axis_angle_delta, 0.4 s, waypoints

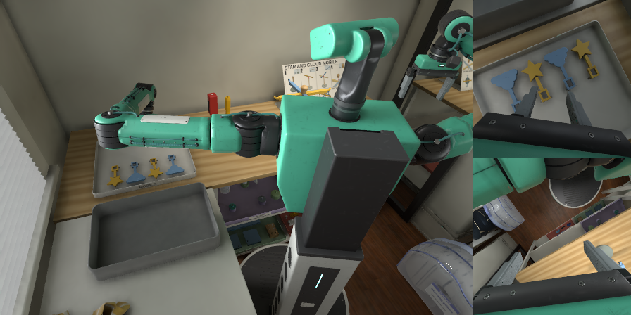R 260 -296 468, 0 0 -100, 0 100 0, 110. L 321 708 144, -42 6 -90, 19 98 -2, 51. Base. Camera -594 240 890, 75 5 -66, 9 -100 2

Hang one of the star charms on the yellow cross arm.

right position: 0.0 0.0 0.0
left position: -4.6 11.2 -5.1; rotation: 0.01 0.14 0.99 28.0
base: 0.0 0.0 0.0
